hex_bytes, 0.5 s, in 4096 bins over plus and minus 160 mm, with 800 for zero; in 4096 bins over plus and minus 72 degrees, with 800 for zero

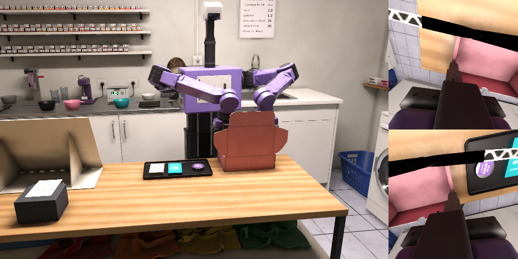R 113 444 1229, -12 99 -2, -99 -12 -12, 0. L 316 443 1253, 13 99 2, -99 13 -12, 0. Base. Camera 1384, 0 28 96, 100 1 0

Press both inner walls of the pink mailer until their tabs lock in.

8257FA7CA80480F802FFF8227FD7CA7FE8057FCD72800800800
